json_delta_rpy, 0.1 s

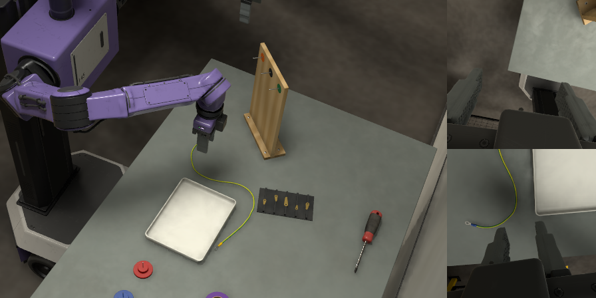R 540 -125 167, -1 0 -100, 2 -100 0, 35. L 489 322 275, 0 0 -100, 0 -100 0, 94. Base. Camera 918 -1211 1541, -18 61 -77, 92 38 8

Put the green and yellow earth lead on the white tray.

{"right": {"position": {"x": 16.4, "y": 3.3, "z": -12.5}, "rotation": {"roll": 0.1, "pitch": -0.5, "yaw": 0.7}}}
